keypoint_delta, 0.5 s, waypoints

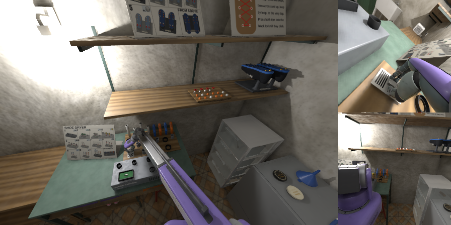R -346 887 599, -1 100 0, -95 -1 -30, 17, tips 15 31 122, 24 62 123, 6 64 123, -9 31 79, -18 32 70. Base. Camera 922, 0 60 80, 100 0 0

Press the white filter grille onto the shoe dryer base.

R500495501484500494516500504t501510497i499497500m500493498r500500498l500500499 B500500500
